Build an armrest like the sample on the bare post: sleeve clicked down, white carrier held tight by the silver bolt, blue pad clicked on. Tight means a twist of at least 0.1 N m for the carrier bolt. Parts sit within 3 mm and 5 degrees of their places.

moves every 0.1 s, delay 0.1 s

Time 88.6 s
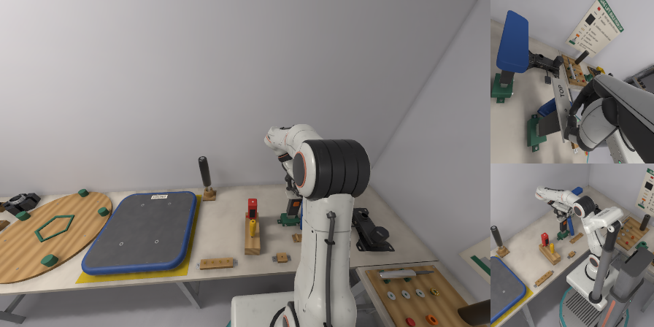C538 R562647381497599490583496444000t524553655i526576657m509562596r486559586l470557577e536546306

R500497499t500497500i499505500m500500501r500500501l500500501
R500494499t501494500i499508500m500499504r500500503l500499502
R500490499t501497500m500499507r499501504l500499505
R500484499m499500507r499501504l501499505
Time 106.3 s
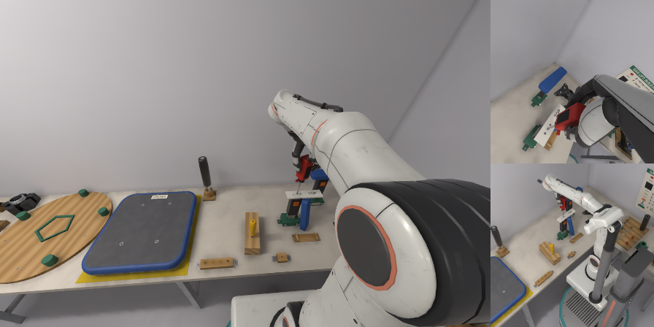C538 R562606383500600499598500520035t513538676i534591677m510597677r485561580l469560572e537535269

R501502499500488501500
R501502499500486500500
R501502499500486500500t518544483i496479494
R501502499500487500500
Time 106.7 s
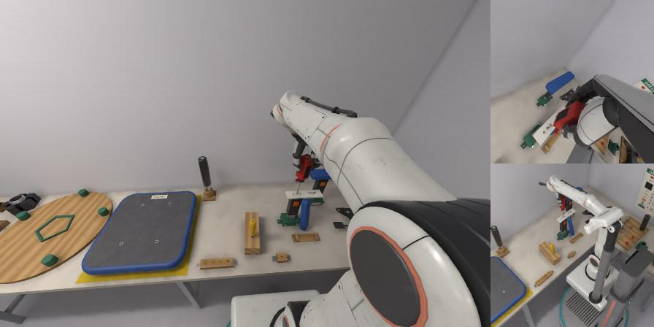C538 R562606382500600499592501539035t521538676i534594677m509595677r485561580l469560572e537534263

R500502500500488500500t512544483i497478493m499480492
R500502500501490500500
R501502499501492500500t507544483m499483493
R501502499500496500500t504544483i497476492
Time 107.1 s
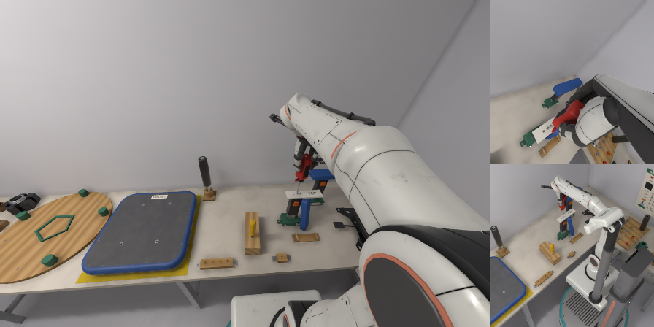C538 R562606382500600499583501555035t528537676i533595678m508592677r485561580l469560572e537535257

R501502499500499500500
Rt501543484
hold
Rt500543484
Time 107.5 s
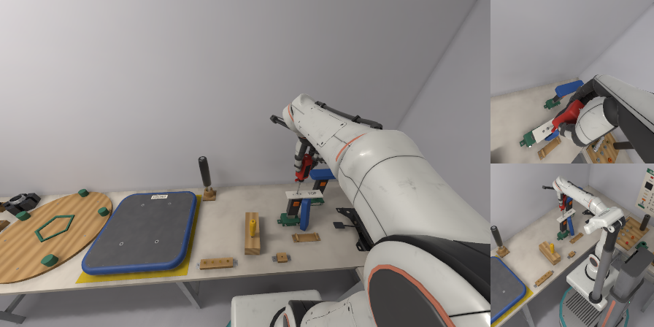C538 R562606382500600499580500560035t530538676i532596678m508591677r485561580l469560572e537535256

R500501500
R500500500500499500500t499543484
R501498499
R501496499
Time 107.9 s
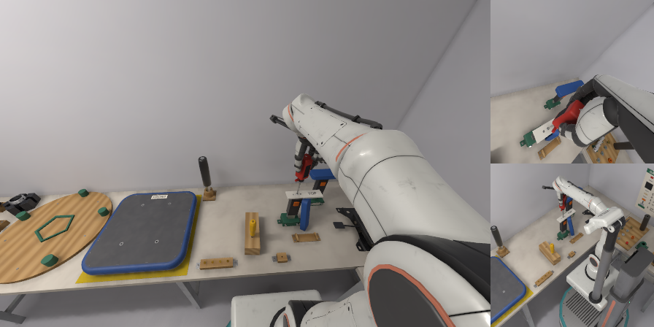C538 R562606382500600499580501561035t528538676i532596678m508592677r485561580l469560572e537535256

R501493499t499543484
R500492500i499477493
hold
hold
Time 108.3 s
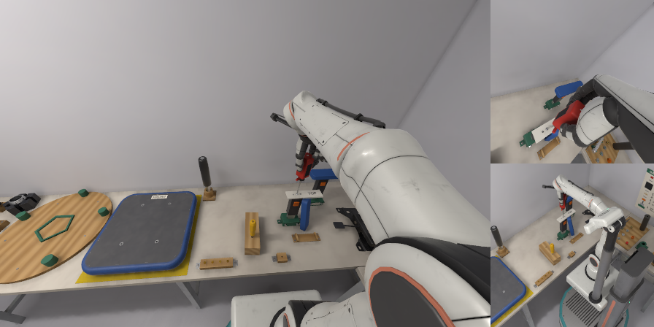C538 R562604382500600499580500560035t525538676i532596678m508593677r485561579l469560572e537535256

Rt500542485
R501498499
hold
R500494499
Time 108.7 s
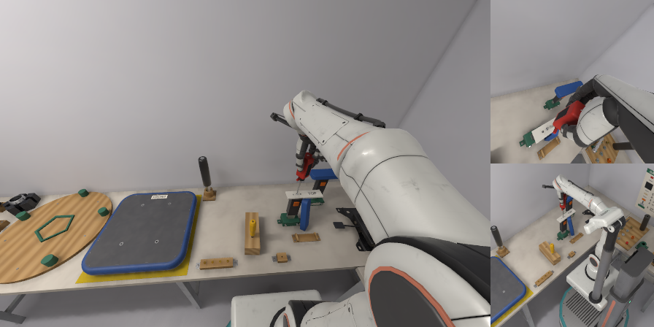C538 R562604382500600499580500561035t522538676i533595678m508594677r485561580l469560572e537535256

R499489499
R497486499500501500500
R492486498500503500500
R481489497500507500500
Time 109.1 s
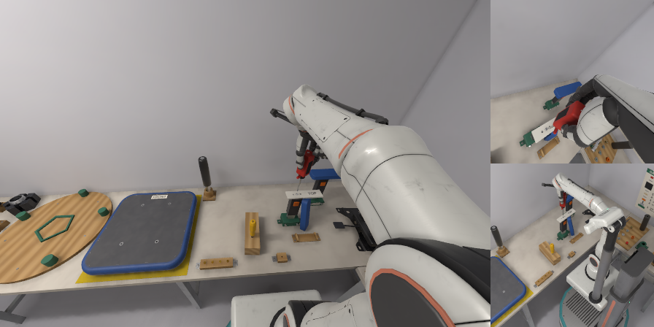C538 R561600382500600499580500560035t522538676i533595678m508594677r485561580l469560572e537535255

R469495495499511500500
R458507493499515500500
R451517492499517500500
R447527491499518500500
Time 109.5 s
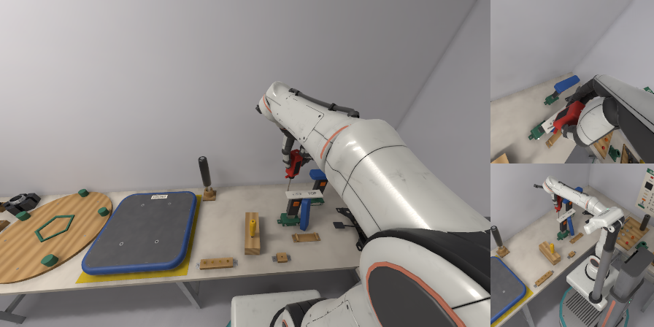C538 R550599380500600500588500547035t522538676i533595678m508594677r485561579l469560572e538535258

R447533491499518501500
R447538490499519501500t502543484m500481492
R450539490498518501500
R455541490498517501500
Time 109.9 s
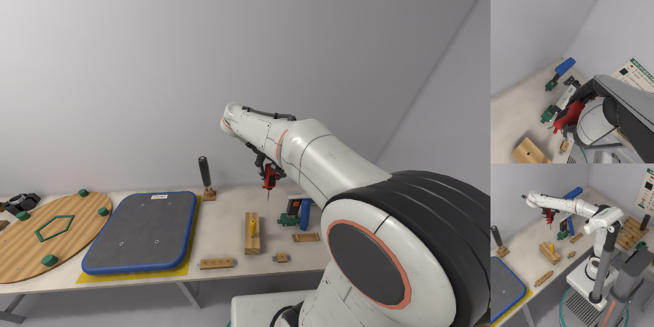C538 R524614376501600500599499517035t521538676i533595678m508594677r485561579l469560572e534535270

R462541491499515501500
R474536493499511501500
R486528495499507501500
R495519497
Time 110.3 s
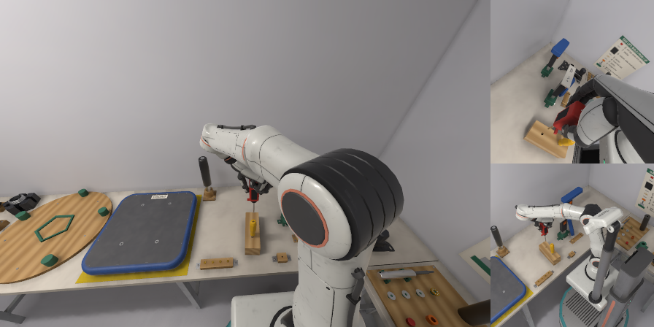C538 R510631373501600499600499497035t520538676i533594678m509595678r485561580l469560572e526538283

R499512498
R501505498
hold
R501498499500500501500
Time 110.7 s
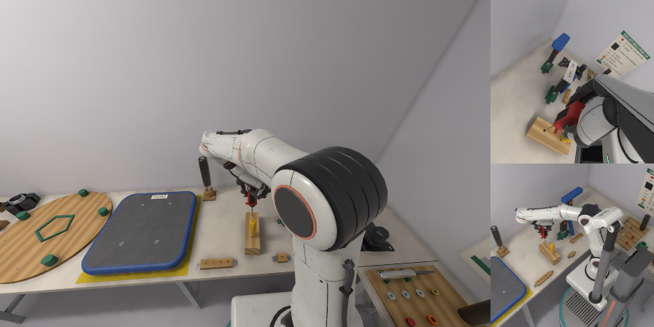C538 R509636372501600499600499496035t520538676i533594678m509595678r485561580l469560572e524538285

hold
hold
R502502500
R503507500
